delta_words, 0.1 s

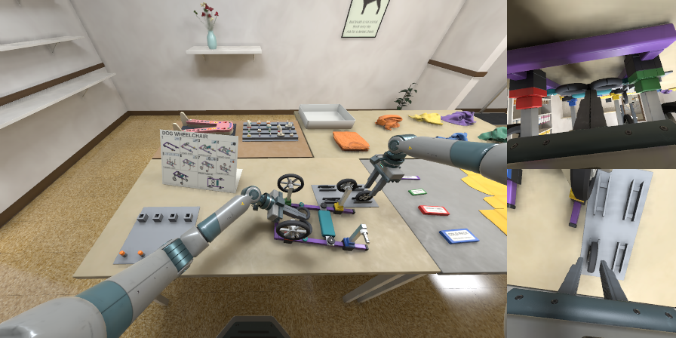R 552 619 518, -1 100 -1, -2 1 100, 36. L 216 666 403, 88 46 -11, 12 -1 99, 0. Base. Head 0 43. Camera 709, 0 68 73, 100 0 0

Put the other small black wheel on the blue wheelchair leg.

R left 1 down 17 away 2 tipaway 1 L down 5 near 1 tipleft 1 open 5 B500500500
